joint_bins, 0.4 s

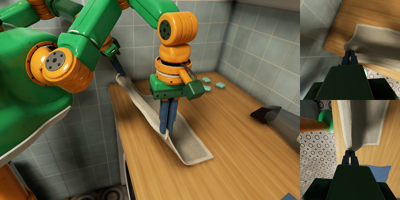R joints 129 -3 85 128 54 71 19, 156 -374 160, -1 -1 -100, 66 -75 0, 5. L joints 112 -11 -92 92 -98 84 -94, 356 -105 159, 48 -8 -87, -31 -95 -8, 4. Torso joints 860. Camera -150 -472 457, 75 35 -56, 45 -89 4

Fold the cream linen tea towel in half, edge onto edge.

130 126 123 127 123 132 129 15 131 129 132 127 133 132 126 13 128
